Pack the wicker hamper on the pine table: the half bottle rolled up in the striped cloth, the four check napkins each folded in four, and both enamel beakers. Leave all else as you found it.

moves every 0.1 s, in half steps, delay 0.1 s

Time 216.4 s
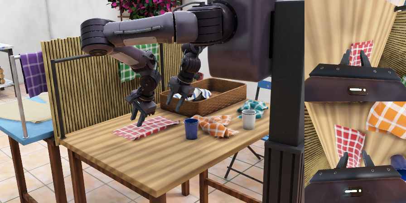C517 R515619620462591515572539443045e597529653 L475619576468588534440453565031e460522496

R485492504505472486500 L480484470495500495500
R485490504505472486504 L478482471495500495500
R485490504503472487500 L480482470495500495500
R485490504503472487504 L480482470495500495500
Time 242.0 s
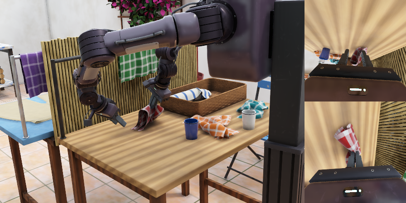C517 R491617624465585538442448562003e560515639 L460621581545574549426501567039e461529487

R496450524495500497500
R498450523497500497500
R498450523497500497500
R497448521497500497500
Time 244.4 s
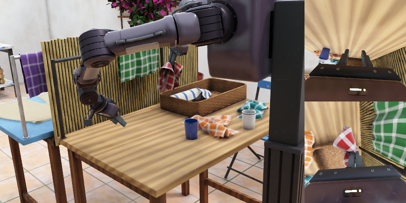C517 R517580670470590531439457566003e609498652 L460621581545574549426501567039e461529487

R537500540
R537500540500500498500
R537502540
R534506537e523526502
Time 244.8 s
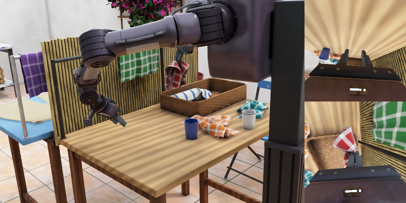C517 R526581679471591531438457566003e618500651 L460621581545574549426501567039e461530487

R531510533
R526522528
R518530520500500500500
R509540512
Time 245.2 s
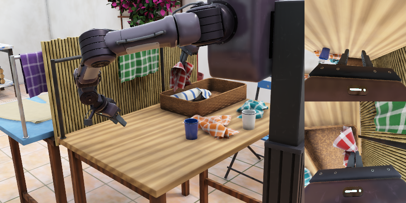C517 R532585686471591530438458566003e623505651 L461621581545574549426501567039e461530487

R504548507500500498500
R503552505
R503548505
R503538503
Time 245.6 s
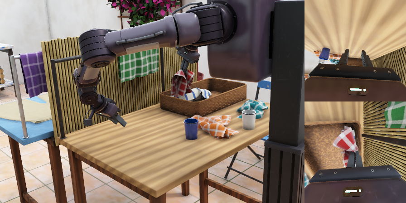C517 R533596689472591530438459566003e622508652 L460621581545574549426501567039e461530487

R502524501498500500500
R502510500
R501502498500500500500
hold
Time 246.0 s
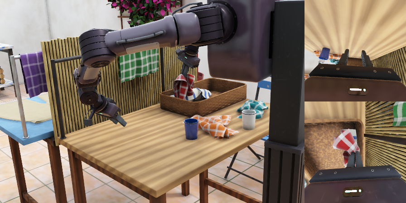C517 R533601689472591529438459567003e621510653 L461621581545574549426501567039e461530487

hold
hold
hold
hold
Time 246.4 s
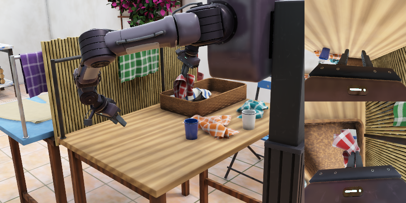C517 R533601689472591530438459567003e621510653 L460621581545574549426501567039e461530487

R499496496
hold
hold
hold
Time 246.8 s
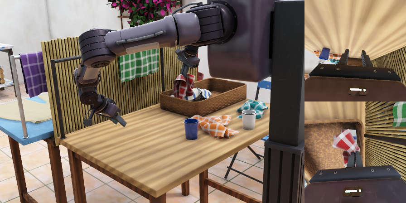C517 R533601689472591530438459567003e620510653 L460621581545574549426501567039e461530487

hold
hold
hold
R503504495
R506510492
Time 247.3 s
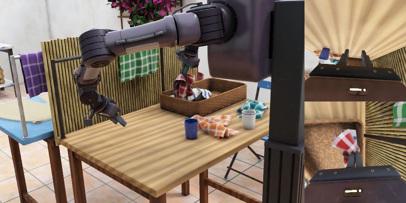C517 R533601689472591530438459567003e620510653 L460621581545574549426501567039e461530487

R510516489
R512520489e500516502
R511524487e500518502
R511524487
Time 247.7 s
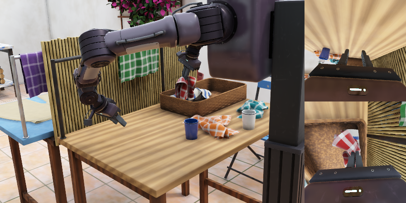C517 R534604688472591530438459567003e622512653 L460621581545574549426501567039e461529487

R511524487
R515524486
R514522484500502500500
R514522482500502498500
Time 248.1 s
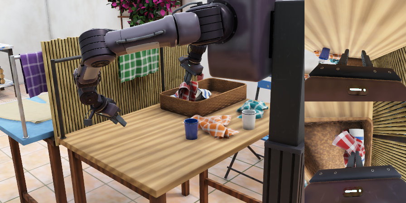C517 R537610685472591530438459567003e623514652 L460621581545574549426501567039e461529487

R516522481
R516520481498498499500
R518518481
R518520481498500499500
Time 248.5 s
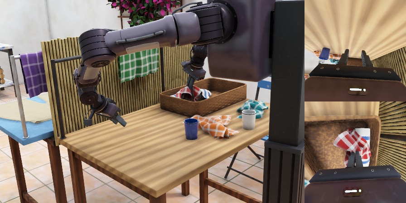C517 R540616681473592529437461567003e624516652 L460621581545574549426501567039e461529487

R516520481497500497500
R516520481
R516520481498500499500
R518520481498500499500
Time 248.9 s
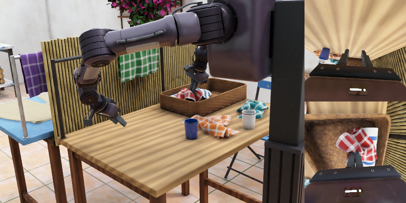C517 R543620678475593527437463568003e626517652 L460621581545574549426501567039e461529487

R518518481497500497500
R518520481e500512498
R518520481497500497500e502516500
R518518481495500495500e497508503
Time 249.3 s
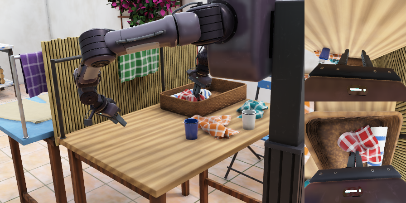C517 R547625674476594525436465569003e627519652 L461621581545574549426501567039e461530487

R517516479495500495500
R519518479495500495500
R519518479494500493500
R519518479494500493500
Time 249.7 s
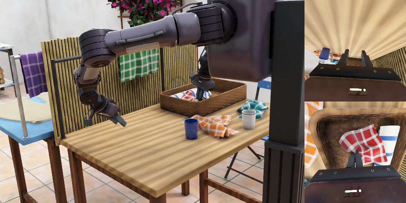C517 R551630670480596521435471570003e627521651 L460621581545574549426501567039e461530487

R517518479494500493500
R518516481495500495500
R514512484495500495500
R512508489
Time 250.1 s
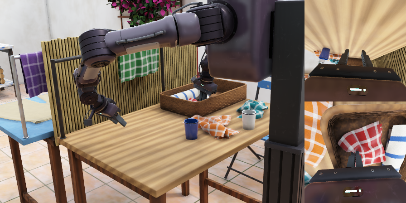C517 R554634665484597517434477571003e626522652 L460621581545574549426501567039e461530487

R507504494
hold
hold
R501498498
R501498498498500499500
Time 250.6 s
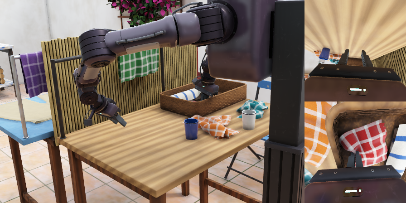C517 R556635664486598516434479572003e626522652 L460621581545574549426501567039e461530487

R503502495492500492500
R504508493486500487510
R503506495486500487506
R503502497489500490512
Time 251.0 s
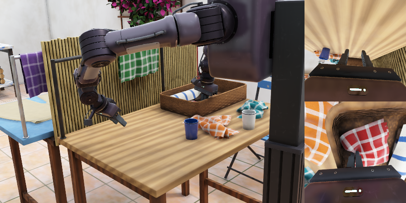C517 R556636663491599510433486573003e623522653 L461621581545574549426501567039e461530487

R503500497492500494500
R501496498495500495508
R501486498
R501478498
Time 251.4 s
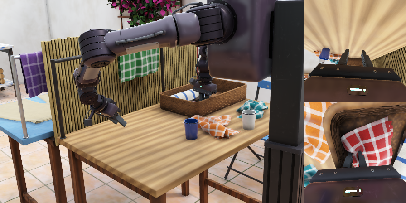C517 R557636663497600503432495573018e619522653 L460621581545574549426501567039e461530487

R503472497
R503466497
R501470498
R500474500
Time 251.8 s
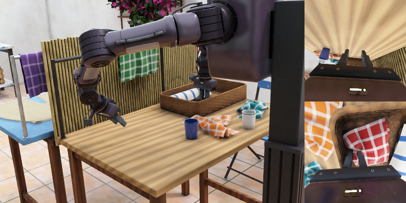C517 R557631663497600503432495573018e621520653 L460621581545574549426501567039e461530487

R500468500
R498458499500500500503
R498454499500502500500
R496454499500506502505
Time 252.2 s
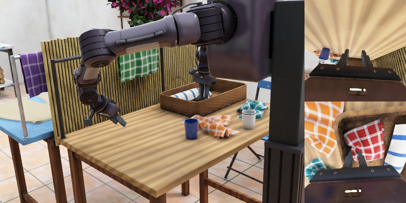C517 R557623663497600503432495573018e624518652 L460621581545574549426501567039e461530487

R491456498503512503500
R487456497503516503503
R484458496501522504500e496486501
R482458494501526506503e496486501
